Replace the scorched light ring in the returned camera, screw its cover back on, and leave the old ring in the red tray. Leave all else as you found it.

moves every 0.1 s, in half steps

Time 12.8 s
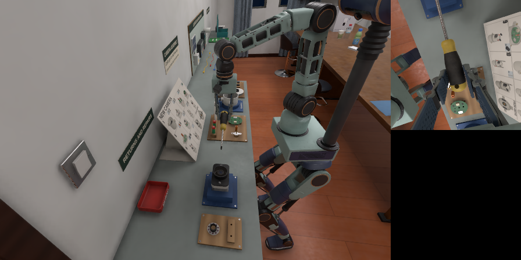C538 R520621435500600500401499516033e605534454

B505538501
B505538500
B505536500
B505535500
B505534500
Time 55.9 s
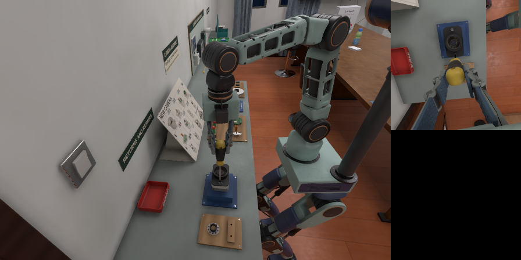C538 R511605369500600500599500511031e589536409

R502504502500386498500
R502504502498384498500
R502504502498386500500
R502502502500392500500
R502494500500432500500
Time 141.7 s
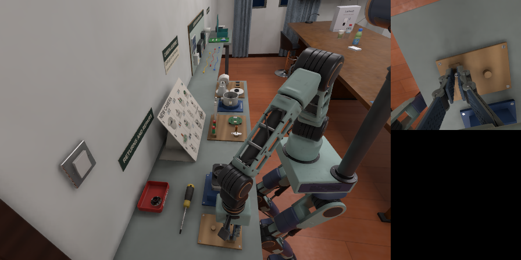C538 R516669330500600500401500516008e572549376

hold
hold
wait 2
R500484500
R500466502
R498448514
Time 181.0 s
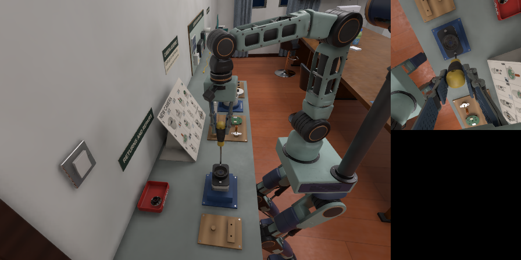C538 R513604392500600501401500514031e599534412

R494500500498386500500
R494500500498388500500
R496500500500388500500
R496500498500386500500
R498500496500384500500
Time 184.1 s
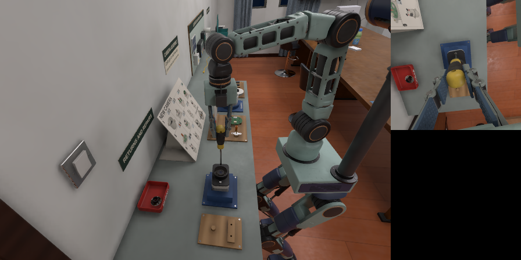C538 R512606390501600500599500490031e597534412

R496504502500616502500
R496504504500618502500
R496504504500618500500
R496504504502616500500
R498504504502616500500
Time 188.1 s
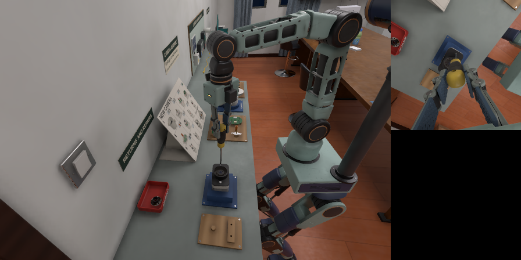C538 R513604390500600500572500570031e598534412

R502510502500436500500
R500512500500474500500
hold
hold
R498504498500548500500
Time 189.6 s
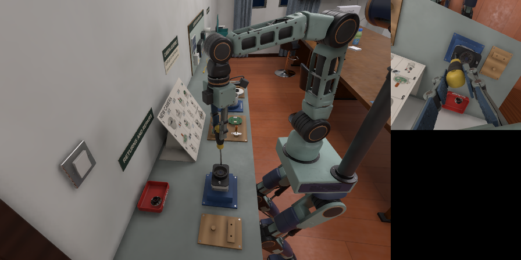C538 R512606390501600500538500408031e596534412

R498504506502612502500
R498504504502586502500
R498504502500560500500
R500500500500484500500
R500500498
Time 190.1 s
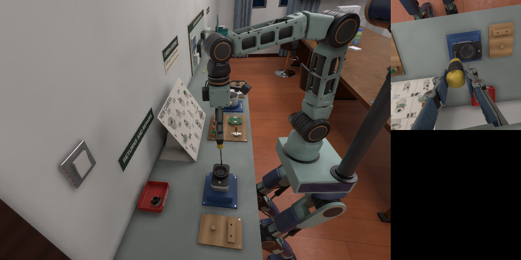C538 R511606391500600500503500400031e597534412

R500500498500486500500
R500500500
hold
hold
R500500500500504500500
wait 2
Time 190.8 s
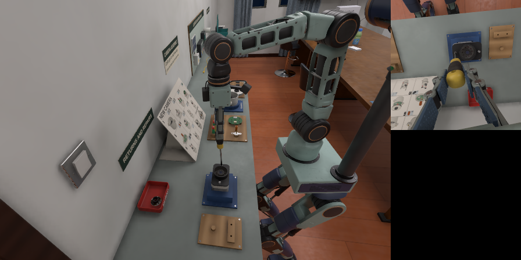C538 R511606391500600500502500400031e597534412

R500498500
R500496500
R500492500
R500488500
R500490500
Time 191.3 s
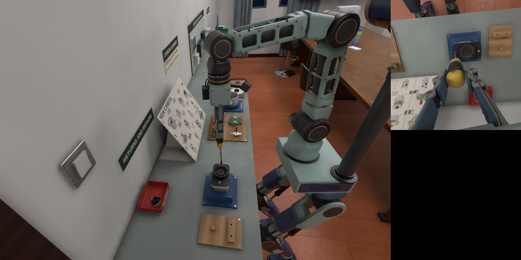C538 R511604391500600500502500400031e597534412

hold
hold
hold
R500486498500478500500
R500474496500454500500
R500472494500428500500
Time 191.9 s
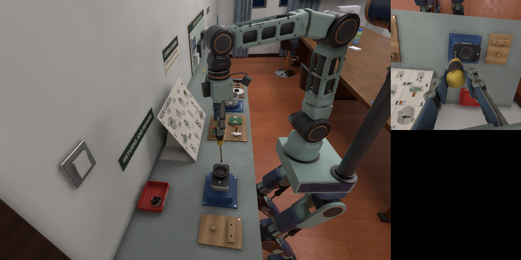C538 R511600390500600500525500403031e597534412

R500480488500410498500
R499490474500400500500
R499498460498396500500
R500500452498398500500
R498500452500398500500
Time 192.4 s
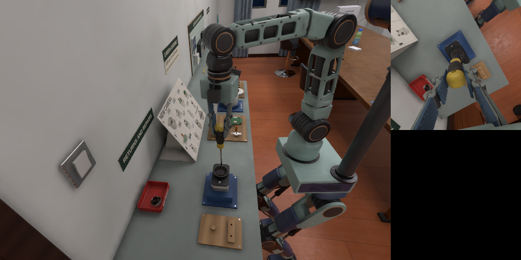C538 R511598381500600500593500463031e594535411

R498500454500398500500
R497500458498398500500
R499500460498396500500
R499500462498398502500
R501506470498400500500
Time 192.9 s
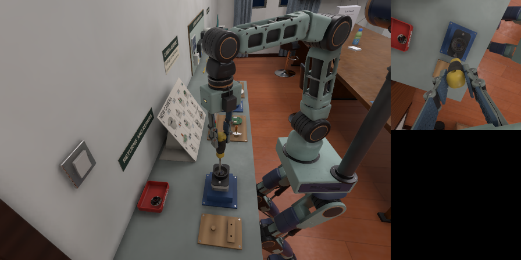C538 R511599370500600500583500555031e590535409

R501512480498400500500
R500514492498418500500
R504512500498438500500
R504508502500466500500
hold
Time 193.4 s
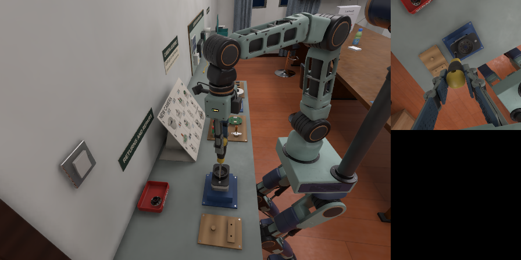C538 R511602369500600500541500591031e589535409

hold
R498500500500500500500
hold
R500500500
R502506500
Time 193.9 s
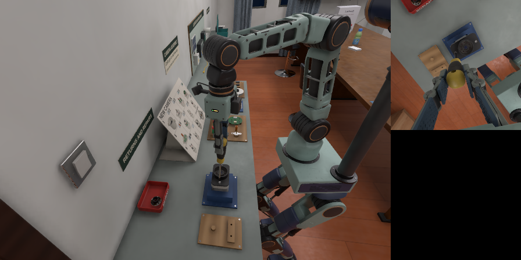C538 R511602368500600500541500591031e589536409

R502514500
R500518500
R500516500500506500500
R498510498500546500500
R496504496502590502500
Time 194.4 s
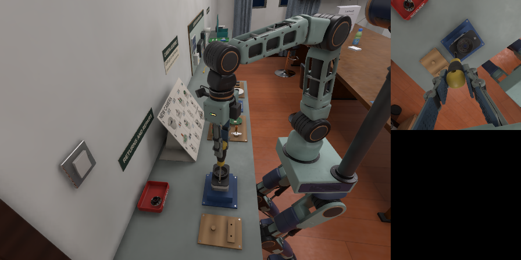C538 R511605368500600500561500579031e589535409

R492504494502610500500
R492504496502614500500
R492504500502616500500
R492504502502614500500
R490504502502616500500
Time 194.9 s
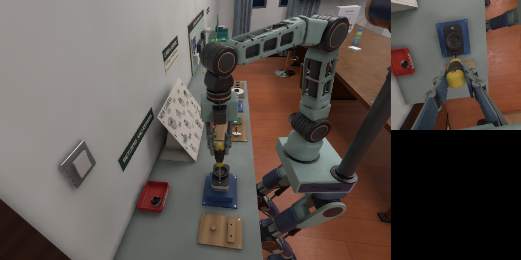C538 R509605367500600500599500486031e587536408

R492504504502616500500
R494504506502616500500
R494504508502618500500
R496504508502616500500
R498504508502614500500
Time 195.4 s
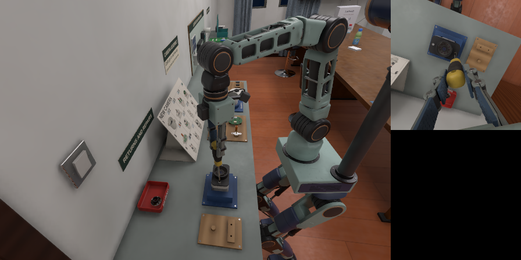C538 R508605369500600500535500406031e587536407

R500504508502614500500
R500504508502616500500
R502504506502614500500
R504504506502616500500
R506504506502616500500
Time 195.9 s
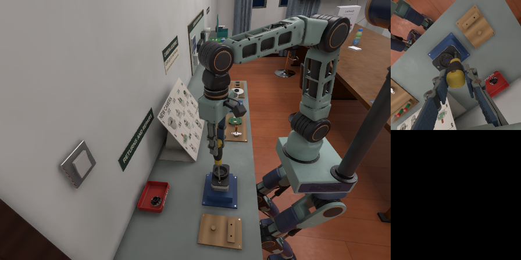C538 R508605371500600500434500424031e588536407

R506504506500616500500
R508504502500616500500
R508504500502616500500
R508504498502614500500
R506502498500608500500
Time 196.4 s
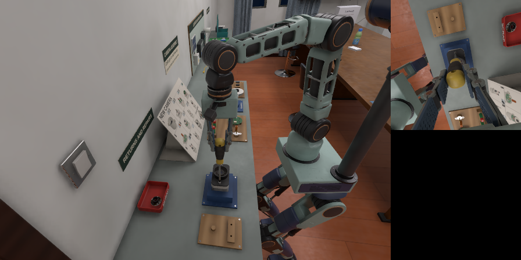C538 R510605371500600500402500520031e590535408

R504494498500568500500
R500486500500518500500
R496486500500456500500
R494494502498410500500
R492500502498390500500
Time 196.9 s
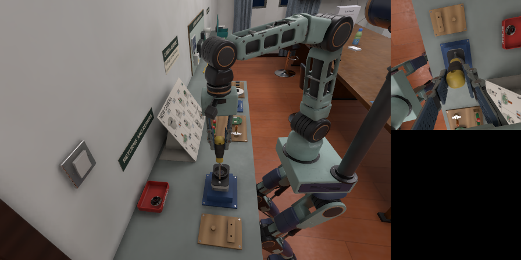C538 R510603372500600499400500496031e590535408

R492500500500388500500
R492500496500386500500
R492500496500384500500
R494500496498384500500
R496500494498386500500
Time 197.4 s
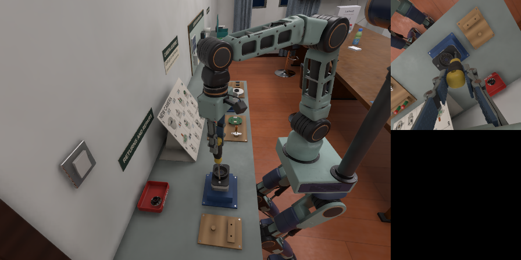C538 R508603370500600500456500410031e588536407

R498500492500388500500
R498498492500386500500
R500498492498386500500
R502500494498386500500
R504500494500384500500
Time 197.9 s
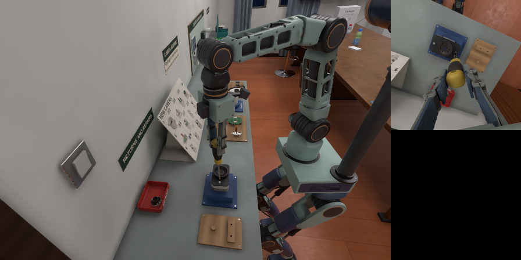C538 R508603369500600500557500418031e586536407

R504500492500386500500
R506500494498384500500
R506500496498384500500
R508498498498388500500
R508500500500388500500
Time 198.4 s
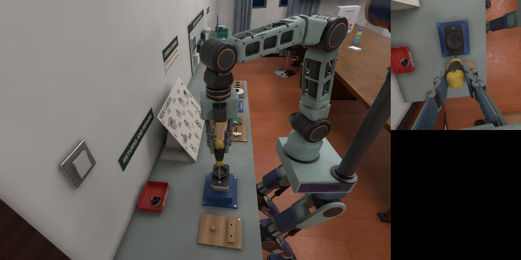C538 R510603367500600500599500511031e587536408

R508500502500384500500
R508500502498386500500
R508504504498386500500
R506508506498396500500
R504510502500434500500
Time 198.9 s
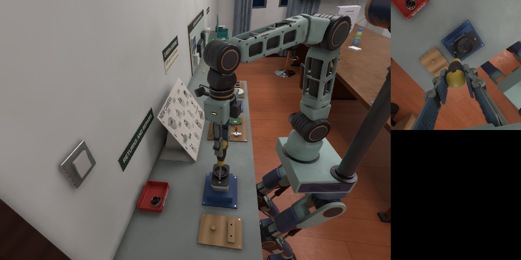C538 R511604368500600500545500589031e589535409

R500510502
R500506500
R500504500
R500504500500500500500
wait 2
R496504498500548500500
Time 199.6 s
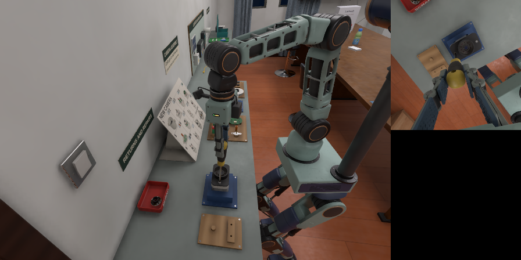C538 R512605368500600500540500592031e590535409

R494504496500596500500
R492504496502616500500
R492504496502618500500
R492504498502618500500
R492504500502614500500
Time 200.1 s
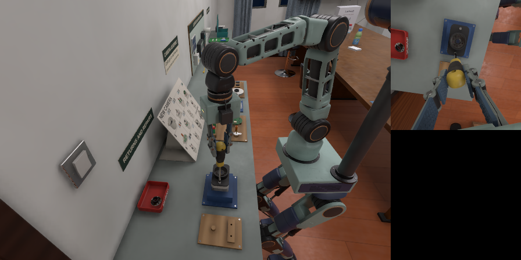C538 R510605367500600500598500518031e588536408

R490504502502618500500
R492504504502616500500
R494504506502614500500
R494504508502618500500
R496504508502618500500
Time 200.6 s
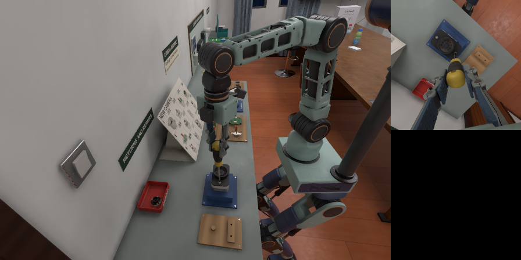C538 R508605368500600500563500422031e586536407

R498504508502616500500
R500504508502614500500
R500504508502616500500
R502504508502616500500
R504504508502618500500
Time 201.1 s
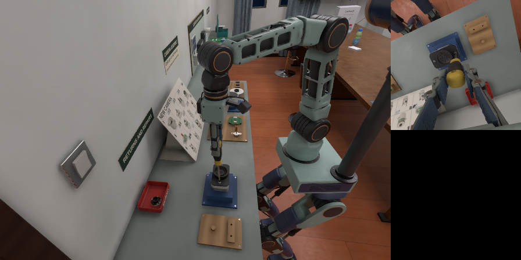C538 R508605370500600500462500408031e587536407

R506504506500616500500
R506504504502616500500
R506504502502618498500
R508504502500618500500
R508504500500616500500
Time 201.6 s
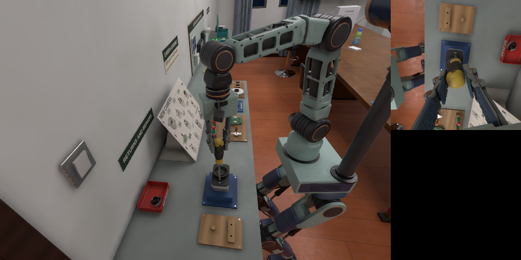C538 R510605372500600500401500489031e590535408

R508502498502610500500
R504494498500568498500
R500486500500518500500
R498486500500458500500
R494494500500410500500
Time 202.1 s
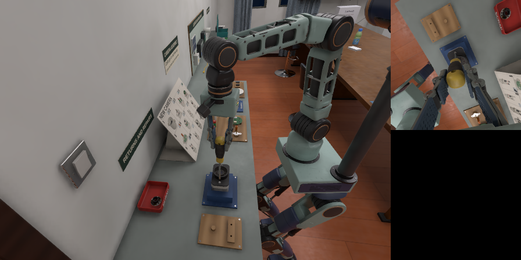C538 R511603371500600500403500526031e590535408

R492500502500390500500
R492500502498386500500
R492500498498386500500
R492500496498386500500
R494500494500386500500
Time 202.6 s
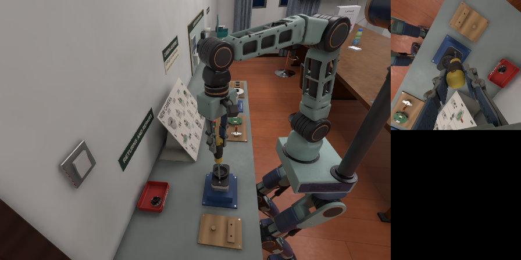C538 R508603371500600500430500429031e588536408

R496500494500386500500
R496500492500384500500
R498498494498388500500
R500498492498388500500
R502500492498386500500
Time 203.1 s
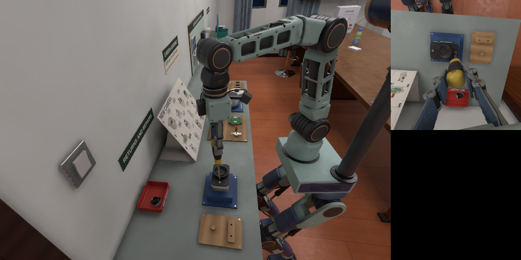C538 R508603369500600500528500404031e586536407

R504500492500386500500
R504500494500386500500
R506500494498386500500
R508500496498384500500
R508498498498386500500
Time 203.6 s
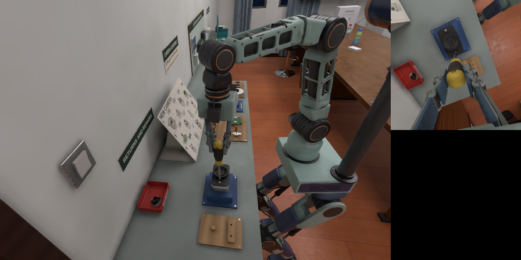C538 R509604367500600500598500479031e587536408

R508498500500386500500
R508500502500388500500
R508502504498386500500
R508504504498384500500
R506508504498394500500
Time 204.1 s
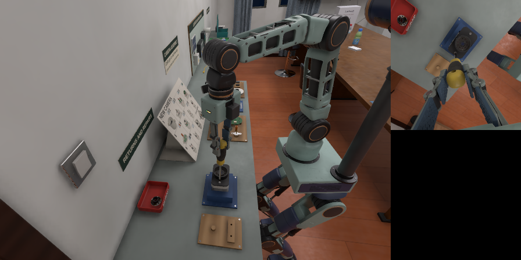C538 R511604368500600500565500576031e589536409

R502510502500434500500
R500510502500474500500
R500508500
R500504500
hold
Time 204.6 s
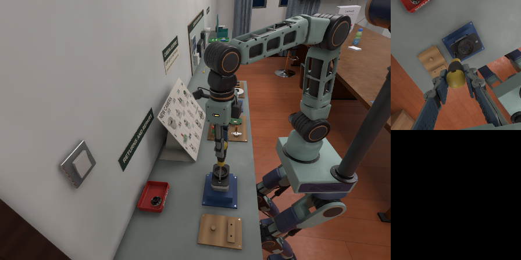C538 R512605368500600500540500592031e589535409

hold
R498504498500548500500
R496504496500596500500
R492504496502616500500
R492504496502618500500
